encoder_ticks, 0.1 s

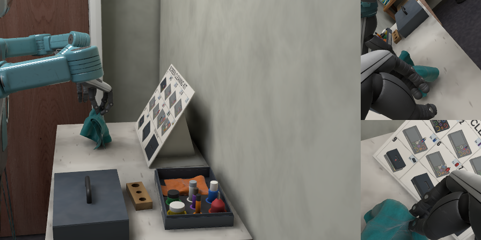R joints 117 26 -99 124 63 -90 104, 478 -63 127, -1 0 -100, 100 -8 -1, 0, tips 14 38 124, 25 48 125, 5 51 125. L joints 96 45 -74 116 103 -67 -22, 434 82 136, 0 0 -100, 2 100 0, 20, tips 16 -29 124, 21 -64 125, 4 -64 125. Torso joints 200. Base. Camera 149 -1684 665, 34 88 -33, 94 -35 3
3379,2340,927,3460,2768,1027,3237,0,14,38,124,25,48,125,5,51,125,3136,2560,1204,3372,3220,1287,1798,20,16,-29,124,21,-64,125,4,-64,125,200,0,0,2048

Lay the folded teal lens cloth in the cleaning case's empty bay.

3380,2340,929,3459,2771,1025,3235,0,17,58,117,20,37,120,5,45,122,3136,2559,1204,3371,3220,1286,1798,20,15,-30,124,21,-64,125,4,-64,125,200,0,0,2048
